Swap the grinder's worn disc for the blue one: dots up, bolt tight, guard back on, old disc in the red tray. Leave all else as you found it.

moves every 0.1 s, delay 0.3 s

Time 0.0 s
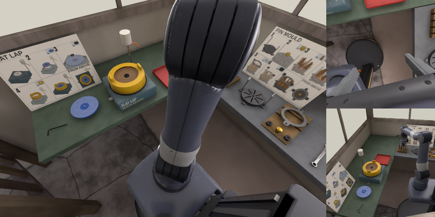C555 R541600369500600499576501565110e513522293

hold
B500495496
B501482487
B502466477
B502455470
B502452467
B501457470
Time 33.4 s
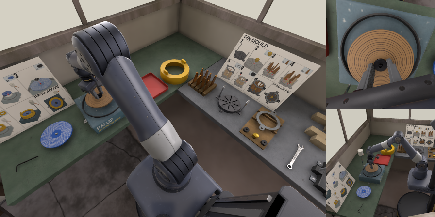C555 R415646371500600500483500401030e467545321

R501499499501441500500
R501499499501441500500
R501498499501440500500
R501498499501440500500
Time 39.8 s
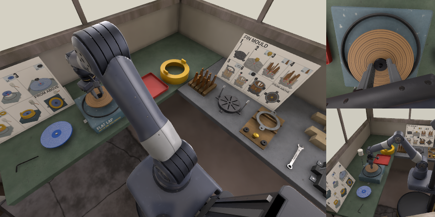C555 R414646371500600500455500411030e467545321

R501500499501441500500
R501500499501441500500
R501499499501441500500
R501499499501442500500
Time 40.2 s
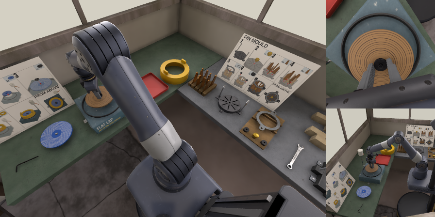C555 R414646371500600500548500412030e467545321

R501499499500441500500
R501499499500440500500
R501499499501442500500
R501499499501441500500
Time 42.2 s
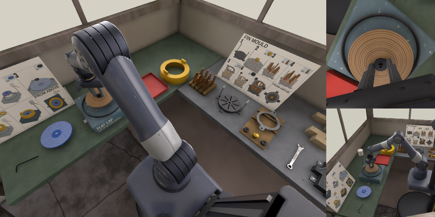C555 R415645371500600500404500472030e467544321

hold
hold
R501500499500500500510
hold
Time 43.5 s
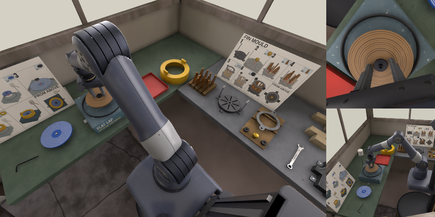C555 R415646371500600499401500490039e467545321

R501499499500559501500
R501499499499559501500
R501499500499559500500
R501500500500559500500
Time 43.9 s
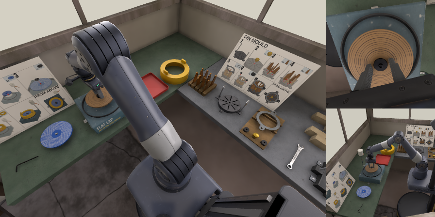C555 R414645371500600500439500579039e467544321

R501499499500559500500
R501499499500560501500
R501499500500560501500
R501499500499559501500
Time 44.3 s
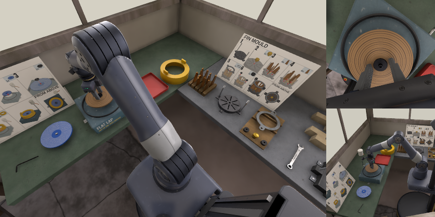C555 R415646371500600500523500597039e467544321

R501499500499559501500
R501500499499559500500
R501499499500558500500
R501499500500559500500
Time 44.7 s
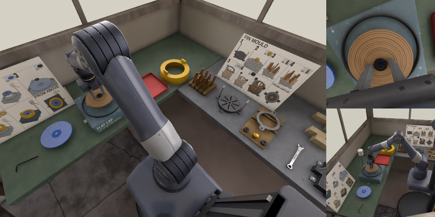C555 R415645371500600500585500552039e467544321

R501499500500558501500
R501500500500559501500
R501499499499559500500
R501499499499559500500
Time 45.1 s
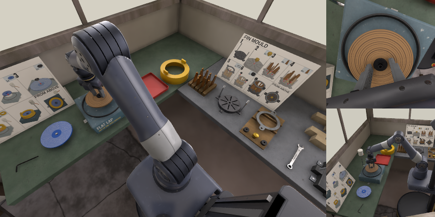C555 R415645371500600500594500466039e467544321

R501499500500558500500
R501499500500558501500
R501500500500559501500
R501500499500546500461
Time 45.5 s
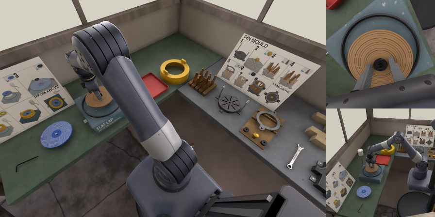C555 R415645371501600499521499402039e467545321

R501499499500522500500
hold
hold
hold
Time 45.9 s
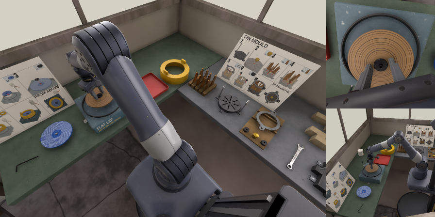C555 R415646371500600500449500414033e467544321

hold
R501499500500486500500
R501499500500463500500
R501499500500447500500
R501499499501442500500
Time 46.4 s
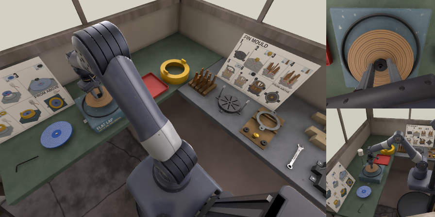C555 R415646371500600500448500415030e467544321

R501499499501440500500
R501499499501441500500
R501499499501442500500
R501499499501441500500
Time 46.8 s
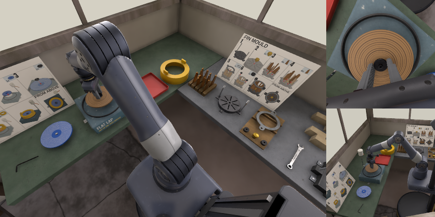C555 R415646371500600500527500404030e467544321

R501499499501441500500
R501499499500441500500
R501499499500441500500
R501499499500440500500
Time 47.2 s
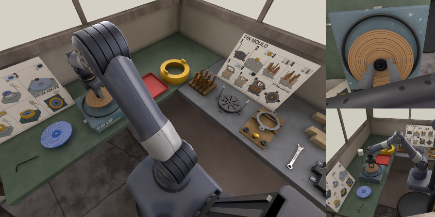C555 R415645371500600500587500451030e467544321

R501499499501442499500
R501499499501441500500
R501499499500441499500
R501499499500441499500
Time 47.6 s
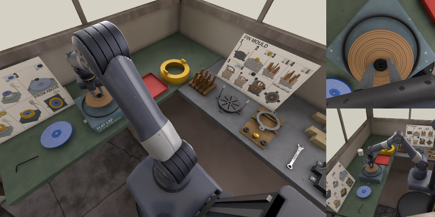C555 R414645371500600500593500537030e467544321

R501499499501441500500
R501499499501441500500
R501499499501441500500
R501499499501440500500
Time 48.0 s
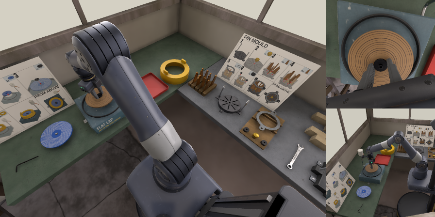C555 R414645371500600500528500596030e467545321

R501499500501442500500
R501499500501441500500
R501499500501442500500
R501499500501441500500
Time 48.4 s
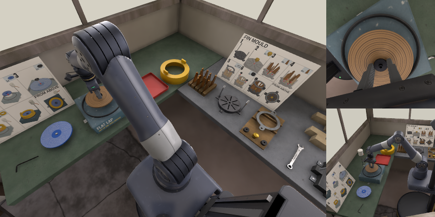C555 R414645371500600499442501582030e467545321

R501499500501440501500
R501499500501441501500
R501499500501454500500
R501499500500478500500
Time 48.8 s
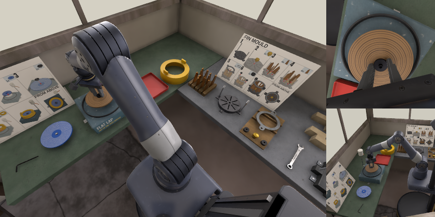C555 R415645371500600499400500495030e467545321

hold
hold
R501499500500500500510
R501499500500500500509
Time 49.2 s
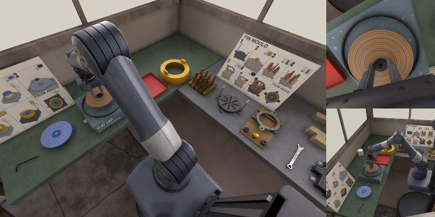C555 R415645371500600500416500445030e467545321

hold
R501499499
R501499499500504500500
R501499499500523501500
